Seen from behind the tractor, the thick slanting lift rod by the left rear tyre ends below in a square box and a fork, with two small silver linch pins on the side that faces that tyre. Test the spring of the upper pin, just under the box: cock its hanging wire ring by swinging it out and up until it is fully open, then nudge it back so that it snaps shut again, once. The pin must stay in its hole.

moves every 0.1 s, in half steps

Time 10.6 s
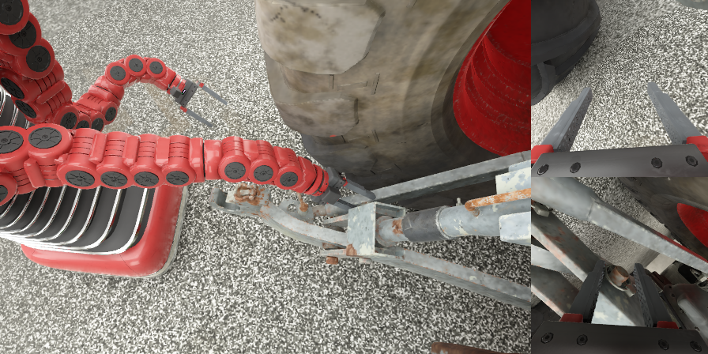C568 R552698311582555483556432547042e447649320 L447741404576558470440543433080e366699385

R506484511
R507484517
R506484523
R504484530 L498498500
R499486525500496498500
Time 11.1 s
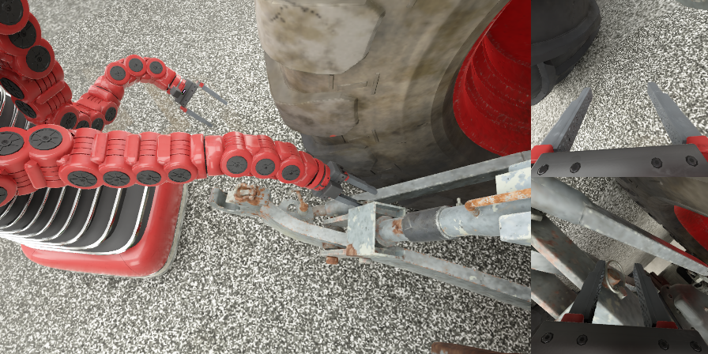C568 R553697314582555483556432548041e448649321 L447741404576558470440543433080e366699385

R494488523500490498500
R495482525500482498500e487494498
R496476521500480498500e488492492 L500498500
R498470521502482500500e492488489
R497466515500488500500e494496489
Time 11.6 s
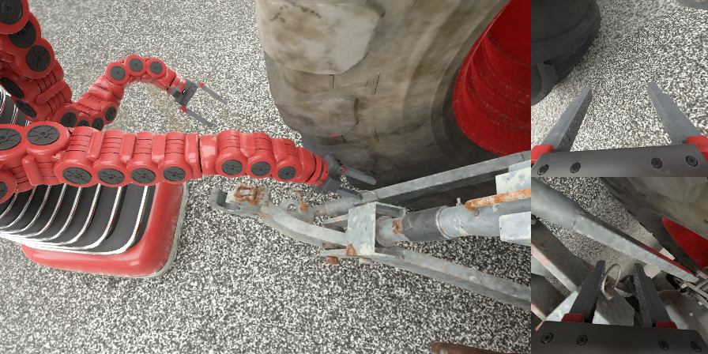C568 R552693319583555492550432553040e446648321 L448741404576558469440543433080e366699386

R498464511500492500500e499494492
R500462508
R500462502
R499460496
R498462490500504500500
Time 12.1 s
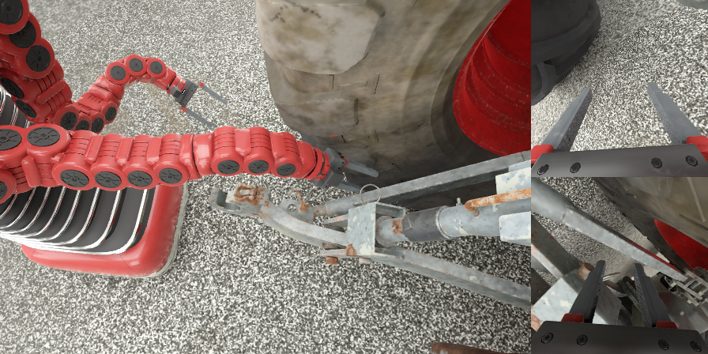C568 R552686321583555495548432555040e445647319 L447741404576558470440543433080e366699386

R499464486500508498500
R499470482500514500500
R498474478500520500500
R498478476500522500500
R496484476500516500500
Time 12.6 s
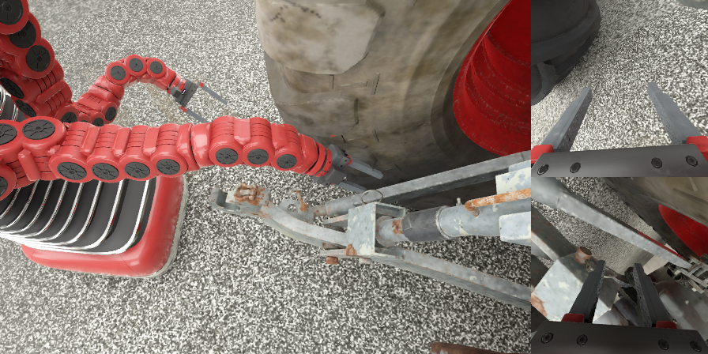C568 R552680317583555486553432550040e445641323 L447741404576558469440543433080e366699386

R496486478e501484504
hold
R498494490
hold
hold
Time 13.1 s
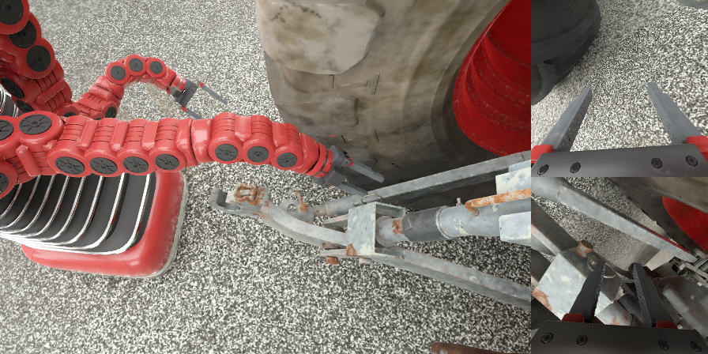C568 R552679315582555484555431547040e446639323 L447741405576558470440543433080e366699386

R496486501
R495476505
R492464501
R491460494
R492468479
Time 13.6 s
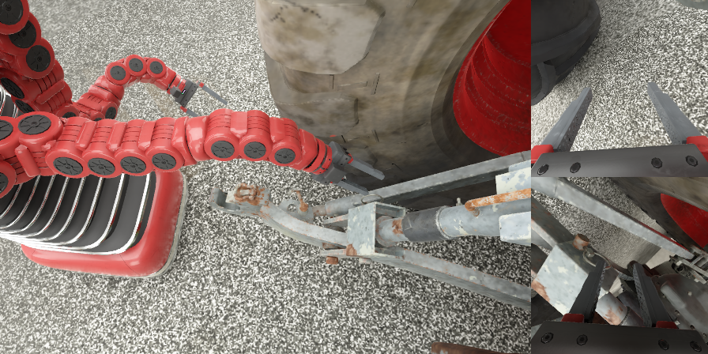C568 R551674314582555484555431547040e445638323 L448741404576558469440543433080e366699386

R496476476
R502490477
R507502480
R510510488 L500498498
R511512496
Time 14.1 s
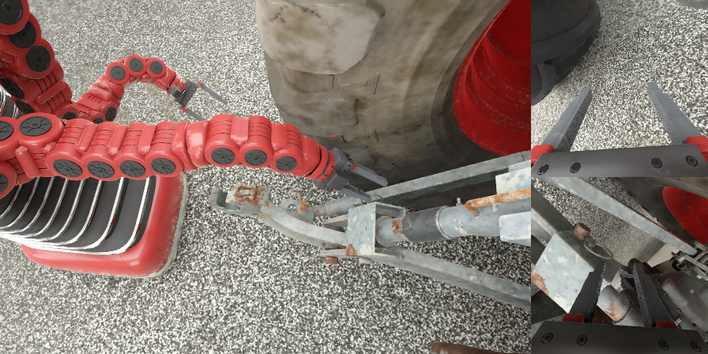C568 R552673310582555483555432548040e445637320 L447741404576558470440543433080e366699386

R508510511
R504512522
R500520524 L498498500
R499524527
R496530523500496500500
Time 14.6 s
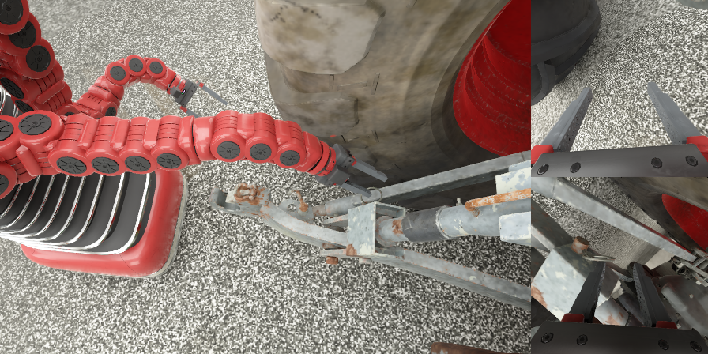C568 R553678315582555483555432548040e447637323 L447741404576558469440543433080e366699385

R495530517500492498500
R496534511500490498500
R495536505
R496534499502500500500
R495530497502504502500
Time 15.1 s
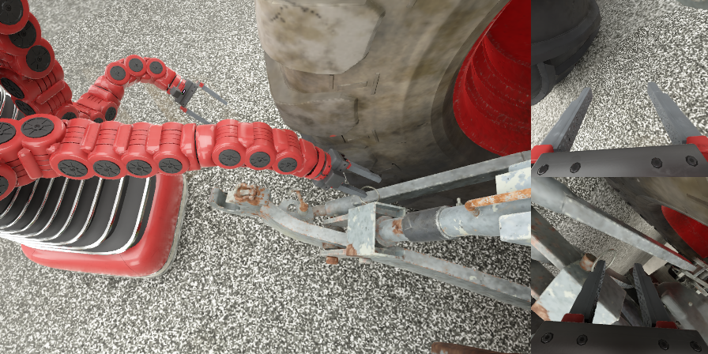C568 R552686317583554487553431550040e446642323 L447741404576558469440543433080e366699385

R495524497
R495522497500504500500
R493520497500502500500
R494518499500500500500
R494516501
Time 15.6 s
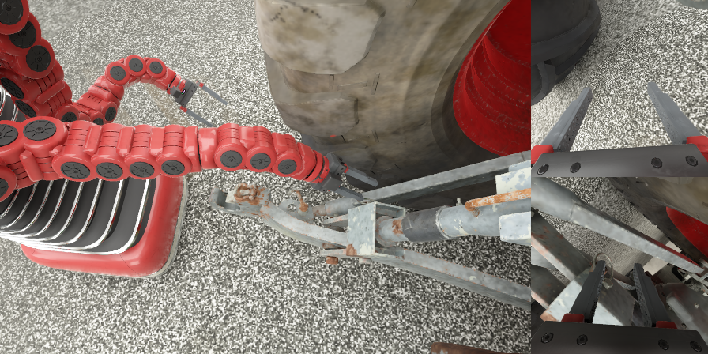C568 R552691316583554485554431549040e446645323 L447741404576558470440543433080e366699385

R496518499500500500500
R495516495500504500500
R496514491500506500500
hold
hold
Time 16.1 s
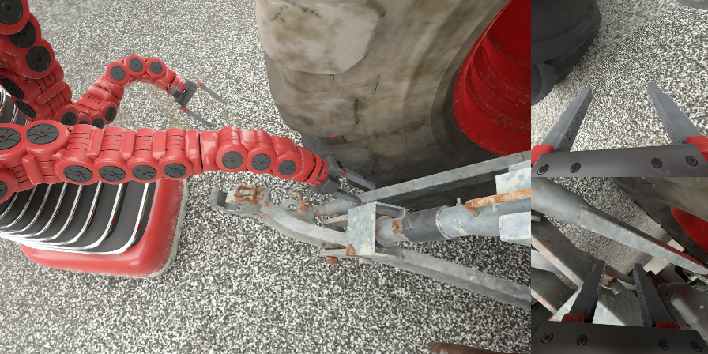C568 R551694316582554483555431548040e446648323 L447741404576558470440543433080e366699385

hold
R498498498
hold
R496496499
R486490501
R470482502
R448468504500502500500e449522487
R430456505500502500540e437524467
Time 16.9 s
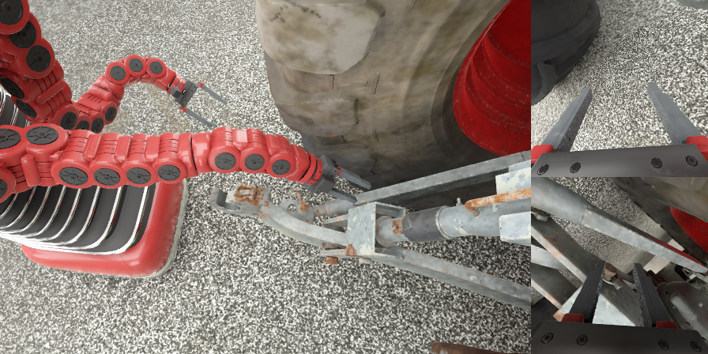C568 R547692316582555483555431547040e441651321 L447741404576558470440543433080e366699386

R421444504e437514447
R419438501e447506420
R421442501500498500500
R422450498
R426460494 L500496500
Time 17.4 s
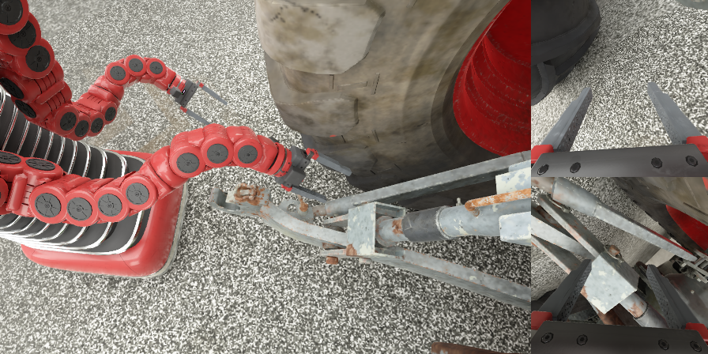C568 R530680316583554483555431548080e430652305 L447741404576558469440543433080e366699386

R429464491
R437466487e484502448 Le502500502
R453470490e490508467
Re497508486 L498498500
hold
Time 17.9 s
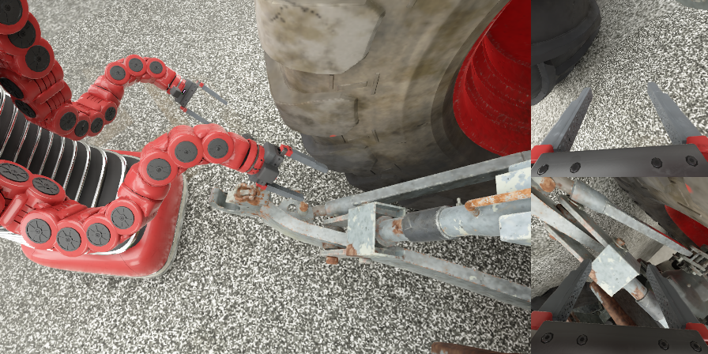C568 R517674315582554483555432548080e426652294 L447741404576558470440543433080e366699386

R499494496
hold
hold
hold
hold
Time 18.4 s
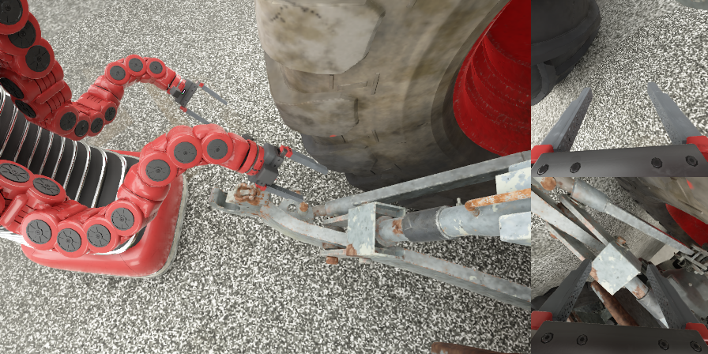C568 R517674314582555483555431547080e427652294 L447741404576558469440543433080e366699386

hold
hold
hold
hold
hold
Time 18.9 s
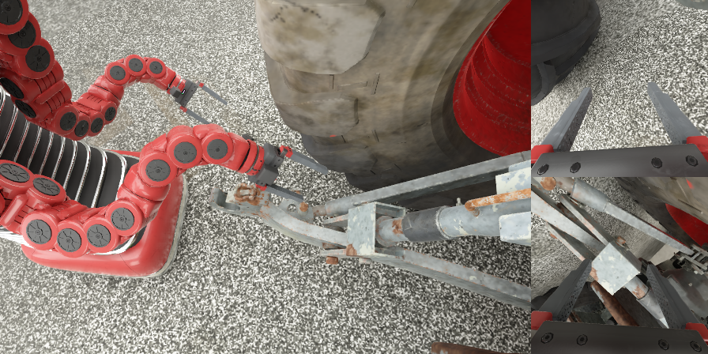C568 R518674314582555483555431547080e427652294 L447741404576558469440543433080e366699386

done
